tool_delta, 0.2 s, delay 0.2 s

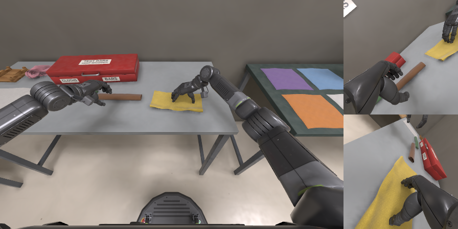R 69 523 535, 1 99 14, -99 -1 14, 96, tips 13 -10 123, 21 106 124, 4 107 125, -13 107 122, -28 104 102. L -311 415 448, 9 94 33, -24 34 -91, 50, tips 15 -14 124, 21 -79 125, 4 -79 125, -12 -80 122, -28 -82 109. Base. Head 0 49. Camera 1396, 0 77 64, 100 0 0

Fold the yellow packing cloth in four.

R523510501503502527500t503502501i500499500m500500500r500500500l500500500 L500500500500500500501t500500500i500500500m500500500r500500500l500500500 B500500500
